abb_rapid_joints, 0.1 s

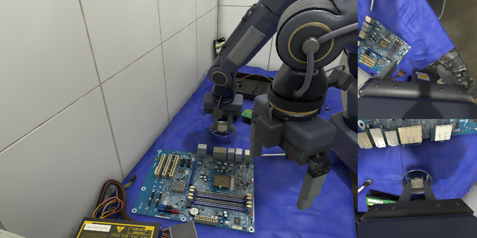R joints -16 53 -61 111 25 30 76, 361 -415 47, -13 -20 -97, 84 -55 0, 31. L joints -36 45 -4 79 -15 68 40, 476 -35 231, 0 0 -100, 0 100 0, 110. Torso joints 488. Camera 716 195 546, -26 -79 -56, -93 35 -5
T_ROB_R: MoveAbsJ [-16.2,52.5,-60.8,110.6,25.4,30.0,75.7], vmax, fine, tool0;
T_ROB_R: g_MoveTo 31.0;
T_ROB_L: MoveAbsJ [-35.9,44.8,-3.7,79.3,-15.3,67.9,40.3], vmax, fine, tool0;
T_ROB_L: g_MoveTo 110.0;
Set_torso [487.9];

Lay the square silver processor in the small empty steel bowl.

T_ROB_R: MoveAbsJ [-13.8,54.2,-58.1,110.5,26.9,27.2,75.2], vmax, fine, tool0;
T_ROB_R: g_MoveTo 25.8;
